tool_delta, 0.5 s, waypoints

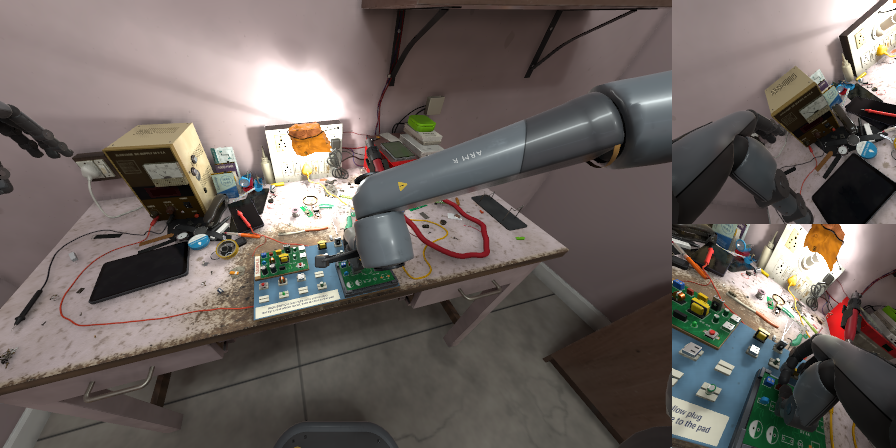R 39 424 322, -1 100 3, -8 -3 100, 0, tips 17 38 108, 24 52 109, 6 45 64, -13 42 57. L -500 181 335, 0 100 0, 21 -1 -98, 96, tips 17 13 122, 29 -106 123, 6 -107 125, -18 -107 121. Base. Head 0 43. Camera 465, 0 68 73, 100 0 0

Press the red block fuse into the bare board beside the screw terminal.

R500500501t500498500i500501500m500500500r500499500 L500499500500500500500 B500500500
